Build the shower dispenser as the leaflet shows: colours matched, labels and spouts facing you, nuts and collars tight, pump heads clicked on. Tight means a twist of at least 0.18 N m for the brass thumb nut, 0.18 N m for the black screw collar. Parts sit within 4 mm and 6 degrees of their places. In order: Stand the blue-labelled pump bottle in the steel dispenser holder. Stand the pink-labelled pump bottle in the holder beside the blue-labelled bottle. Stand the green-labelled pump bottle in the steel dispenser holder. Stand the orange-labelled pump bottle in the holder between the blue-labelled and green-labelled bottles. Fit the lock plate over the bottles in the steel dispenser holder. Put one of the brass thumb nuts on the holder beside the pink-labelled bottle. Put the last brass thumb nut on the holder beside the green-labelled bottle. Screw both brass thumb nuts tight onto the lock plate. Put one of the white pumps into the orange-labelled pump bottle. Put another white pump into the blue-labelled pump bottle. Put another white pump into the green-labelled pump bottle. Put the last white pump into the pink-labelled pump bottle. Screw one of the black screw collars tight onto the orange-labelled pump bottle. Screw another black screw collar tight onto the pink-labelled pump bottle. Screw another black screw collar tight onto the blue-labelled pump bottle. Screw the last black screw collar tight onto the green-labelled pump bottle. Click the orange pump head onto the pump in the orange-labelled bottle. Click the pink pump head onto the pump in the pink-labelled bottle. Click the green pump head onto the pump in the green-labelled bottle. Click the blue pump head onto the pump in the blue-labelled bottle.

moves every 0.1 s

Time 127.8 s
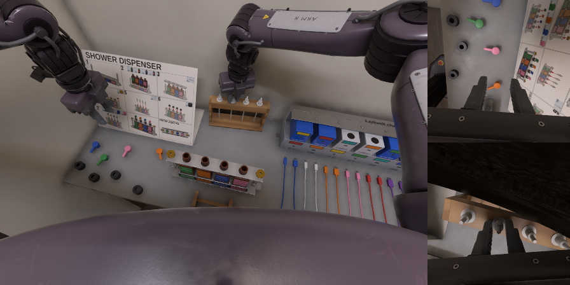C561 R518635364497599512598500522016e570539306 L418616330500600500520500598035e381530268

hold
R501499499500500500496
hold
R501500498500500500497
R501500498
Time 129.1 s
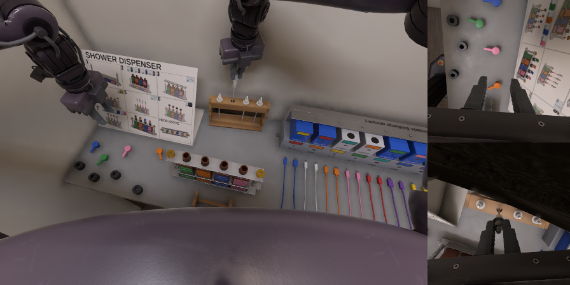C561 R518606364497599512597500523012e570522302 L418616330500600500520500598035e381530268

R498481491499493500500
R496489483499491500500
R492494474500488500500
R488497466499484500500
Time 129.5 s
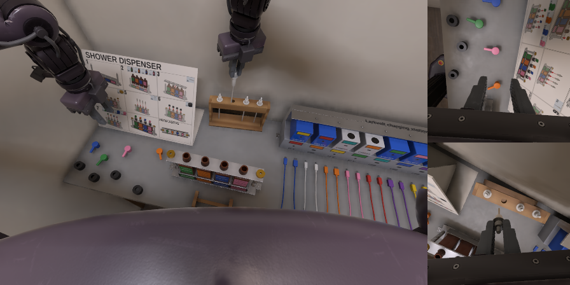C561 R515600357496599511593500536012e573518299 L418616330500600500520500598035e381530268

R486499462499482499500
R485500461500482500500e504494496
R485500460500482500500
R485500460499482500500
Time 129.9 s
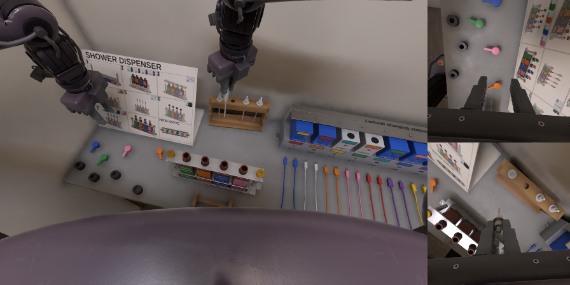C561 R508600340494599509579499561012e576515297 L418616330500600500520500598035e381530268

R486500461499481500500
R486501462500481501500
R485500461500482501500e498496499
R485500460500482500500e495495499
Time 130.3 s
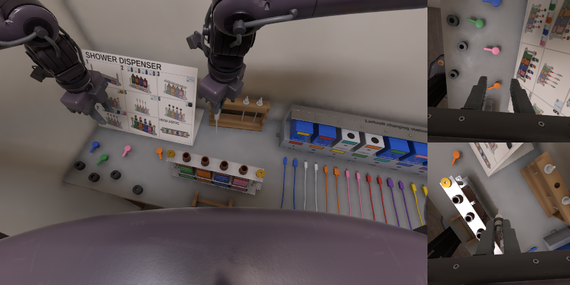C561 R501600323491599507559500581012e577514296 L418616330500600500520500598035e381530268

R486500461500482500500e494497500
R486500462500482501500e494498501
R488500468500485501500e493498501
R492500476500489501500e494499501
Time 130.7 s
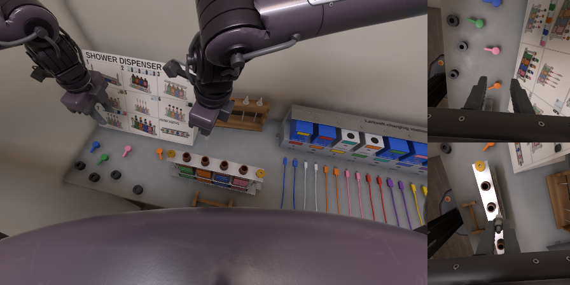C561 R495601307489599505535499594012e574512296 L418616331500600500520500598035e382530269

R496500485499493501500e496500501
R499500493
hold
R501499499
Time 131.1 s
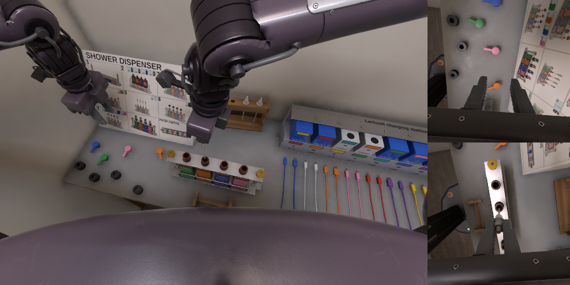C561 R493601303488599503529500596012e573512296 L418616331500600500520500598035e382530269

hold
R501502498501500500500
R501507497
R501516497
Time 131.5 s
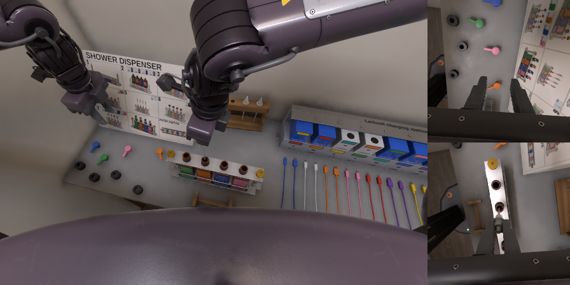C561 R493603303488599504529500596012e573513297 L418616331500600500520500598035e381530269

R502525499
R502531499
R501533499501500500500
R501529499e491513507
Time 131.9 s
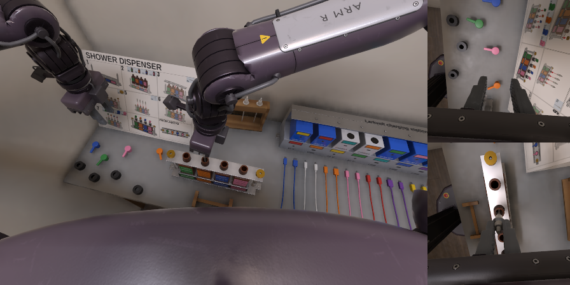C561 R493617303489599504529499596012e571520301 L418616331500600500520500598035e381530268

R501521499
R501512498
R501504498500500500500
hold
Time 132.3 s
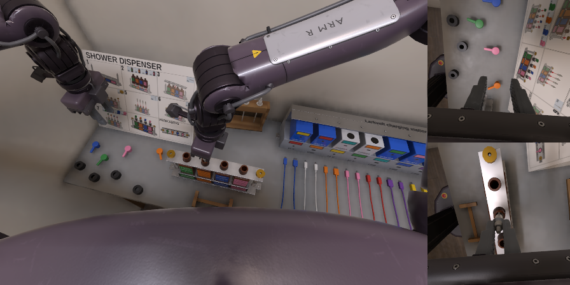C561 R493622303489599504529499596012e569522302 L418616330500600500520500598035e381530269

hold
R502505499
R502512499
R501519499
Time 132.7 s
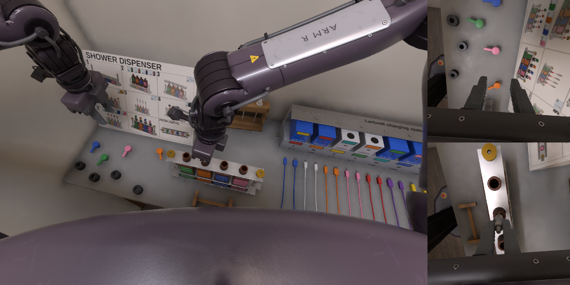C561 R493626303489599504529499596012e568524303 L418616331500600500520500598035e381530269

R501522499
R501518499
R501511499
R501505499
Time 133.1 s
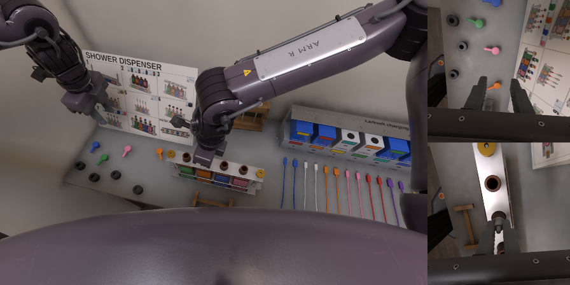C561 R494633303489599504529499596012e567529304 L418616330500600500520500598035e382530268

hold
hold
R501499499500500500522
hold
hold
